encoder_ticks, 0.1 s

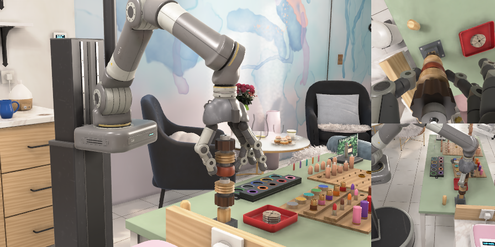R joints 30 36 3 79 -23 77 -97, 625 -291 206, 1 1 -100, 66 75 1, 44, tips 0 -35 176, 30 99 175, 0 32 178, -30 95 177. Torso joints 698. Base. Camera 1032 -1301 501, -45 88 -17, 89 46 0
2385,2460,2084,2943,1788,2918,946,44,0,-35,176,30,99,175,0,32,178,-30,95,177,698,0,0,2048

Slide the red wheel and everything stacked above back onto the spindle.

2386,2466,2085,2947,1792,2904,950,29,0,-19,172,30,99,175,0,9,171,-30,94,177,698,0,0,2048
